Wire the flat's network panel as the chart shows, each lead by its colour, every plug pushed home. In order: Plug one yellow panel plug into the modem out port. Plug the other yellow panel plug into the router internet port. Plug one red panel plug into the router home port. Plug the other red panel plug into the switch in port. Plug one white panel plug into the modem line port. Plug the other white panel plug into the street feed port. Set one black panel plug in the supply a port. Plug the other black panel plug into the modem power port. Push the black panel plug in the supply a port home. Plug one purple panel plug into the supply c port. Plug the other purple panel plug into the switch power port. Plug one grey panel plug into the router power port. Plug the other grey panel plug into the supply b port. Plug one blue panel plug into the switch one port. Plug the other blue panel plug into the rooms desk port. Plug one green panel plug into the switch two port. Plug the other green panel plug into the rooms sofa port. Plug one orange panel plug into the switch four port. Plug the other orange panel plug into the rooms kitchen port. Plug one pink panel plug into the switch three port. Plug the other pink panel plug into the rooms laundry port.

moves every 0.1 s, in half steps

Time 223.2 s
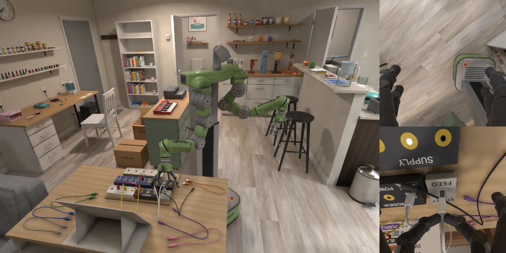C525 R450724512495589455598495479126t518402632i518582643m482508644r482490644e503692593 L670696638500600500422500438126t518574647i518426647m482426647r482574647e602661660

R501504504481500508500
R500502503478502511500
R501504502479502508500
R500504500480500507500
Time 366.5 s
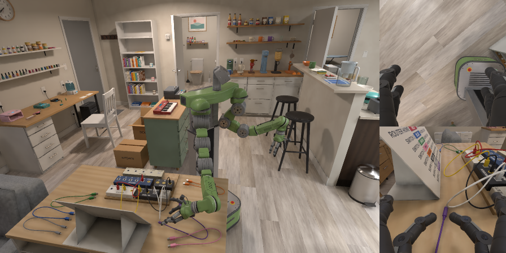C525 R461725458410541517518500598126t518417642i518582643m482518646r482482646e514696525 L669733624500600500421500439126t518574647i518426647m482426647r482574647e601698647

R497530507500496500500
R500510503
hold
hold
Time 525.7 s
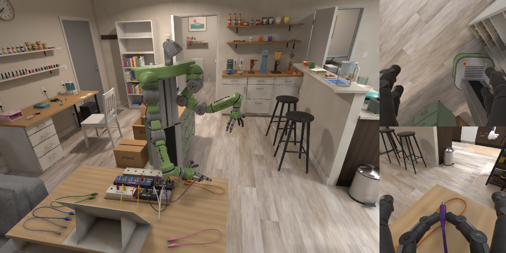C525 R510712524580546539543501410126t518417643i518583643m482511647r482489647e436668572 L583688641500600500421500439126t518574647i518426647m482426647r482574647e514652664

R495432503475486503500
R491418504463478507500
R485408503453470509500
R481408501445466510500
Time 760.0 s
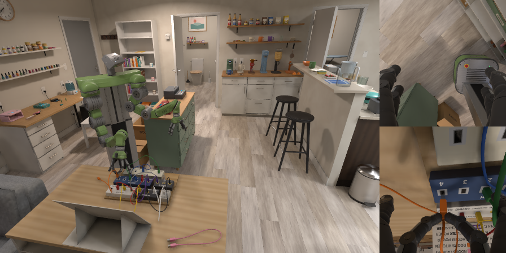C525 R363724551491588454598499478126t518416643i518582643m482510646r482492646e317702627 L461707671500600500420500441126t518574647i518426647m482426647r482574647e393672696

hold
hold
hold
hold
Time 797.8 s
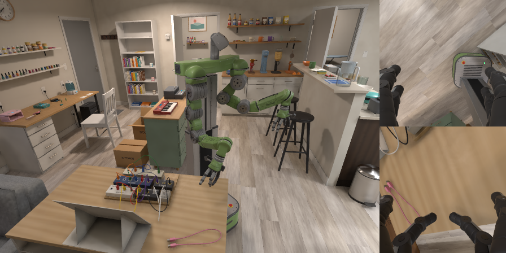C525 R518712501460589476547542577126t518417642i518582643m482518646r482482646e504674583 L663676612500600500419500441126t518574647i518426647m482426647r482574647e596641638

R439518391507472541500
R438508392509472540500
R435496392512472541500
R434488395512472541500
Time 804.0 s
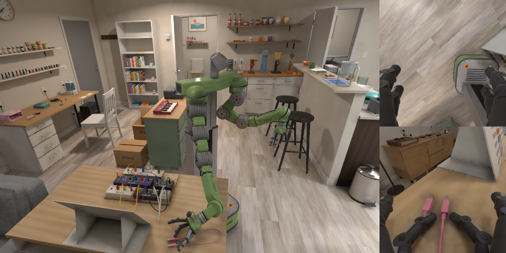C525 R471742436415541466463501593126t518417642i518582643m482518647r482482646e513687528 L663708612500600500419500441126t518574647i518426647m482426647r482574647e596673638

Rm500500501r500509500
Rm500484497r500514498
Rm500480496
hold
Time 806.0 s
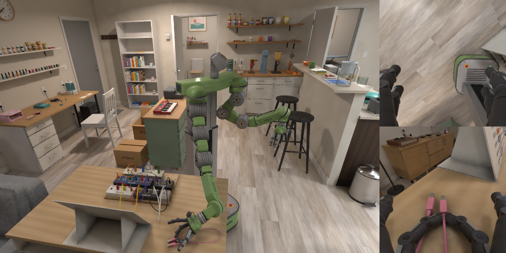C525 R470742436415541466463501593126t518417642i518582643m482510645r482492643e513687528 L663708612500600500419500441126t518574647i518426647m482426647r482574647e596673638

hold
hold
R500484503496502498500
R500468503491506494500
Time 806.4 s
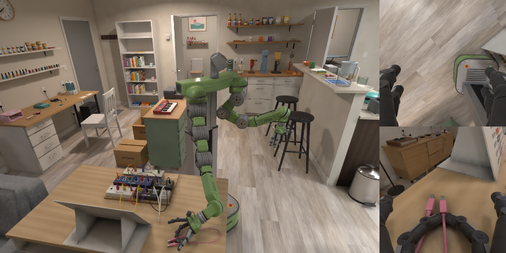C525 R471740436415541466464502593126t518417642i518582643m482510645r482492643e512687529 L663708612500600500419500441126t518574647i518426647m482426647r482574647e596673638

R498462504482514488500
R495464506472522481500
R496464508463528475500
R496458508455532471500
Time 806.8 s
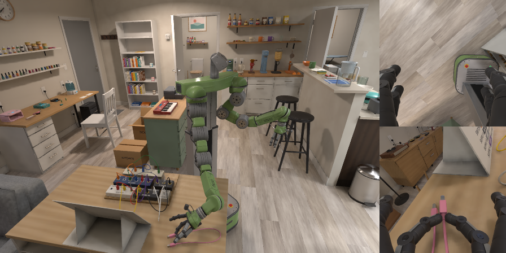C525 R470733437417547470481527594126t518417642i518582643m482510645r482492643e512689531 L663708612500600500419500441126t518574647i518426647m482426647r482574647e595673638

R496456508453532469500
R496452508453534469500
R497450510453534469500
R497448510452534468500
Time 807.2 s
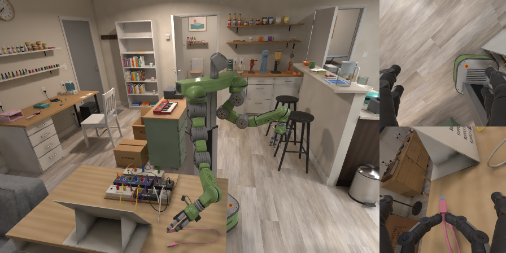C525 R470724439421555472512558581126t518417642i518582643m482510645r482492643e510690533 L663708612500600500419500441126t518574647i518426647m482426647r482574647e595673638

R499446508452532468500
R500442507453532469500
R500442507455534468500
R501440504454534467500
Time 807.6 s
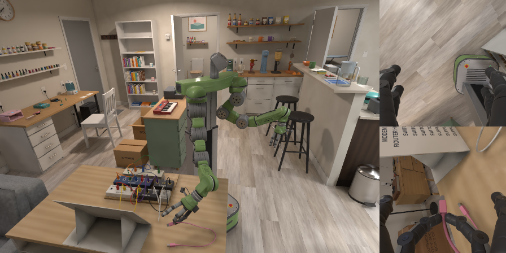C525 R470713440429563470543574552126t518417642i518582643m482510645r482492643e508690534 L663708612500600500419500441126t518574647i518426647m482426647r482574647e596673638

R502438506456532465500
R503434505456532465500
R503430505454532464500
R505430504456532463500
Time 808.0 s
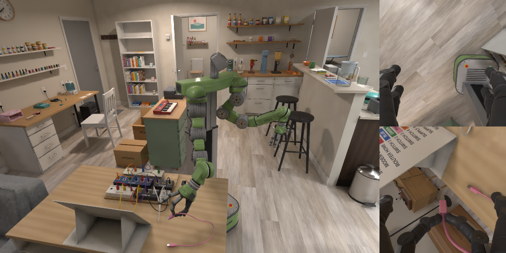C525 R471700440438570463570570515126t518417642i518582643m482510645r482492643e506688533 L663708612500600500419500441126t518574647i518426647m482426647r482574647e596673638

R505426504456532463500
R507424503458530461500
R507422503458530461500e488486484 Le502498499
R507420503458530459500
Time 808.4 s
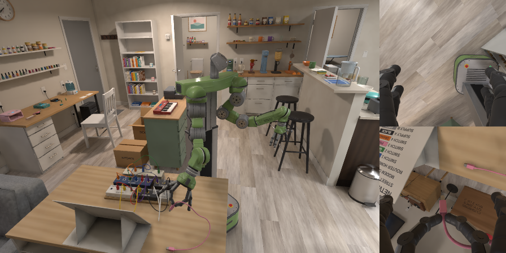C525 R473684440449573454586547480126t518417642i518582643m482510645r482492643e504685531 L663708612500600500419500441126t518574647i518426647m482426647r482574647e596673638

R508416501460530457500
R508412501460528457500
R510412503460526455500
R510410503462526454500
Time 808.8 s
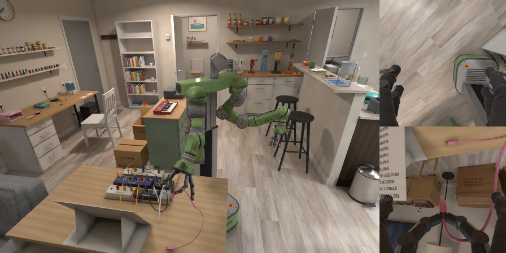C525 R475667440462572442588509454126t518417642i518582643m482510645r482492643e502680528 L663708612500600500419500441126t518574647i518426647m482426647r482574647e595673638

R511406502462526451500
R511402502464524450500
R511400502466522448500
R512400503467520447500e480456482
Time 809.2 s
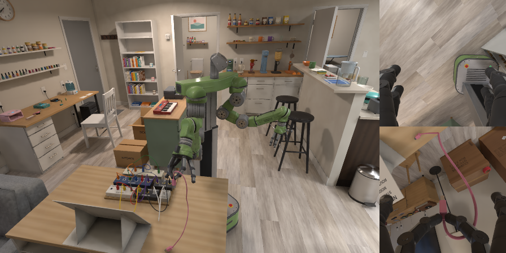C525 R478647439476567430575466443126t518417642i518582643m482510645r482492643e498671525 L663708612500600500419500441126t518574647i518426647m482426647r482574647e595673638

R512396503469520446500e477452482
R511394505470518445500e474450484
R512392506471516442500
R513392508474514440500
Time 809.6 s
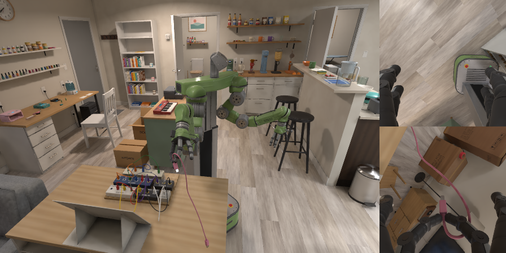C525 R481625439492558419546430446126t518417642i518582643m482510645r482492643e493660522 L663708612500600500419500441126t518574647i518426647m482426647r482574647e595672638

R511388509476512439500
R511388509480510438500
R510390510482506437500
R511388512485504437500
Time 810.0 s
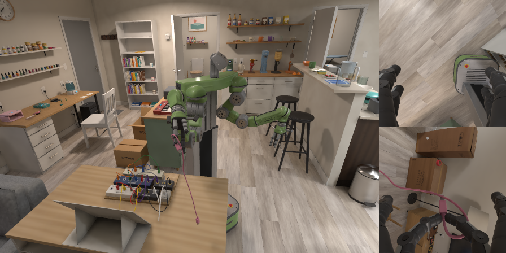C525 R484603440510546412507411454126t518417642i518582643m482510645r482492643e486647522 L663708612500600500419500441126t518574647i518426647m482426647r482574647e595672638

R509390513488502435500
R510390515492500434500
R509394513497498434500
R508396514499494434500
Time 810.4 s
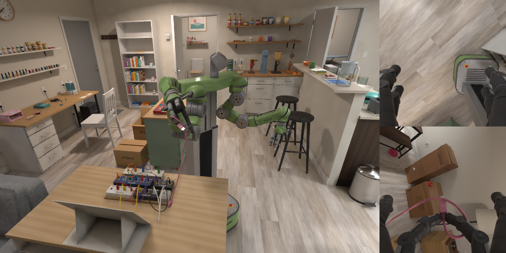C525 R487580442529535411466417456126t518417642i518582643m482510645r482492643e479632523 L663708612500600500419500441126t518574647i518426647m482426647r482574647e595672638

R507400513503492436500
R505404514507490438500
R504408512512488437500
R503414510517486438500
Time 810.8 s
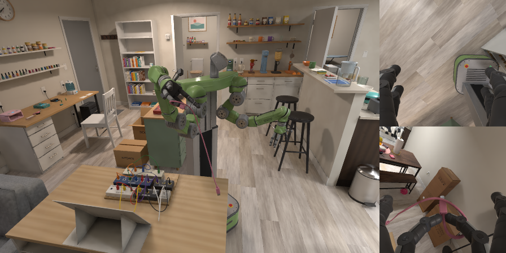C525 R488561444549524416437443447126t518417642i518582643m482510645r482492643e473617525 L663708612500600500419500441126t518574647i518426647m482426647r482574647e595672638

R501418509521484440500
R501422509524482444500
R500432507526482450500
R498442504526482457500
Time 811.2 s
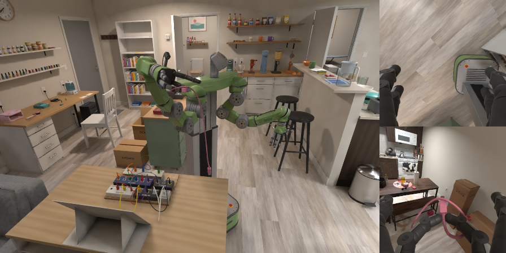C525 R489546445567518428430481431126t518417642i518582643m482510645r482492643e469601527 L663708612500600500419500441126t518574647i518426647m482426647r482574647e595672638

R498452504520484466500
R500458503517488476500 L501500502
R500464503510494486500
R502468503504498492500
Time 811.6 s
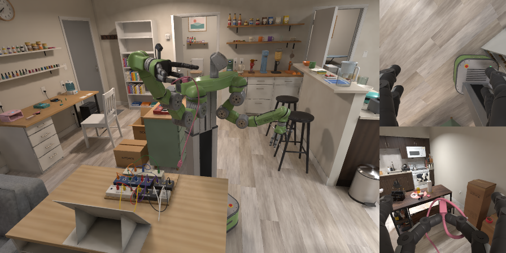C525 R488538445575514435434499425126t518417642i518582643m482510645r482492643e468589528 L663708612500600500419500441126t518574647i518426647m482426647r482574647e596672638

R502480506500500497500e497488495 Le500502500
R502490506
hold
hold
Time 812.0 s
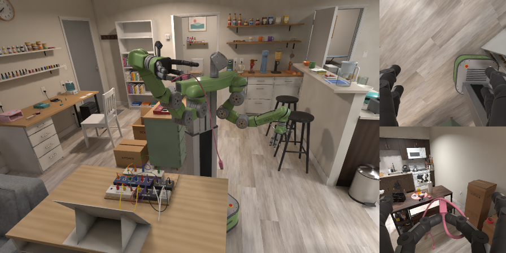C525 R489536445575514435434500425126t518417642i518582643m482510645r482492643e468587528 L663708612500600500419500441126t518574647i518426647m482426647r482574647e596673638

hold
hold
B498499500
B495496500
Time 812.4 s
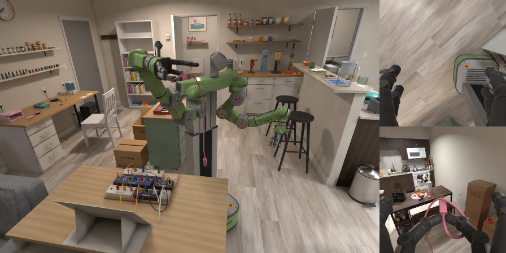C525 R489536445575514435434500425126t518417642i518582643m482510645r482492643e468587528 L663708612500600500419500441126t518574647i518426647m482426647r482574647e595673638

B490493500
B485489500
B480486500
B476482500
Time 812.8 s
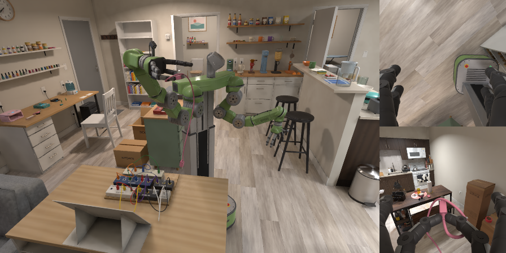C525 R481536448575514435434500425126t518417642i518582643m482510645r482492643e461587530 L655708615500600500419500441126t518574647i518426647m482426647r482574647e589673640

B471479500
B467476500
B463474500
B459471500
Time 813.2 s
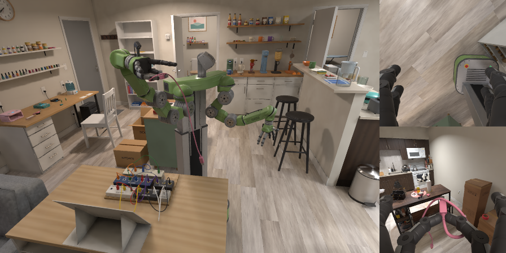C525 R465536453575514435434500425126t518417642i518582643m482510645r482492643e446587535 L639708620500600500419500441126t518574647i518426647m482426647r482574647e573673645

B455468500
B452465500
B449463499
B446462499
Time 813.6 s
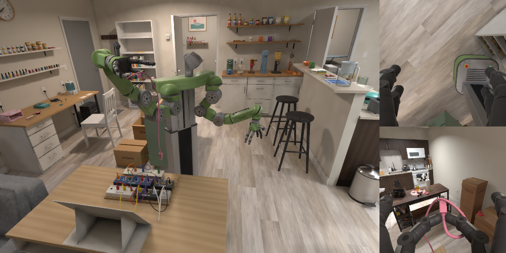C525 R441536461574514435434500425126t518417642i518582643m482510645r482492643e423587542 L615708628500600500419500441126t518574647i518426647m482426647r482574647e551673652

B443460500
B441458500
B440456500
B439456500
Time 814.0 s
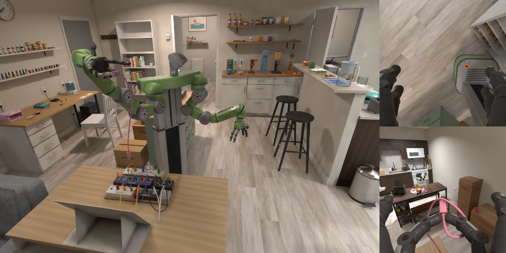C525 R412536471574514435434500425126t518417642i518582643m482510645r482492643e395587552 L587708637500600500419500441126t518574647i518426647m482426647r482574647e523673662

B437455500
B436454500
B436454500
B436454500
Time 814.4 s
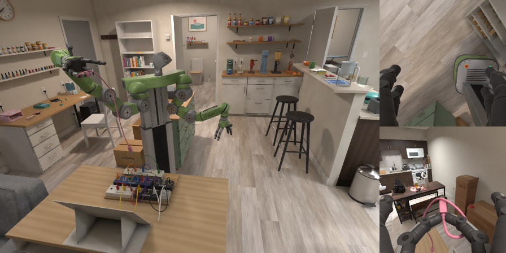C525 R381536481574514435434500425126t518417642i518582643m482510645r482492643e365587562 L556708648500600500419500441126t518574647i518426647m482426647r482574647e493673672

B437455500
B437455500
B439457500
B440457499
